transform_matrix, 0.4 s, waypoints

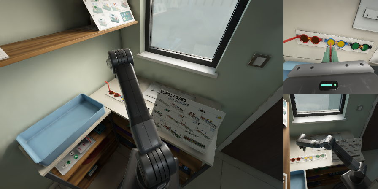R 661 347 165, 0 -1 -100, -10 -100 1, 4. Base. Head 12 42. Camera -86 20 781, 72 16 -67, 21 -98 0
matrix: 0.995 -0.097 -0.003 0.661 -0.097 -0.995 -0.008 0.347 -0.003 0.008 -1.000 0.165; gripper: 0.004
base: 0.000 0.000 0.000
head: 0.214 0.738

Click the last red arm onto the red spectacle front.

matrix: 0.944 -0.329 0.002 0.667 -0.329 -0.944 0.002 0.407 0.002 -0.002 -1.000 0.138; gripper: 0.000
